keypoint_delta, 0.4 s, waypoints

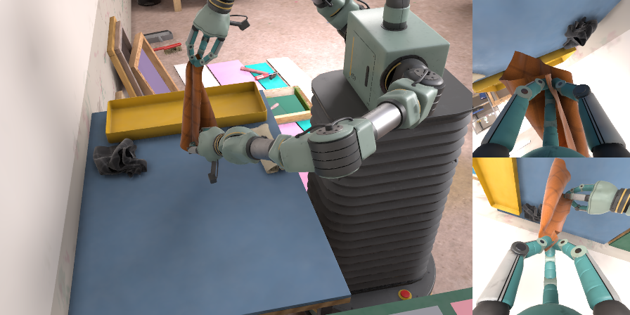R -128 558 1112, -42 91 5, -10 1 -100, 0, tips 0 -8 147, 1 8 148, -7 1 148. L -156 807 1087, -54 47 70, -79 0 -61, 0, tips 0 8 148, 6 -4 149, -4 -5 148. Base. Camera 961, -3 62 78, 100 5 0

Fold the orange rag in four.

R512499507503500517500501484t500518490i481482483m523489484 L499489490486507484517512505t500479488i476515482m521515483 B500500500
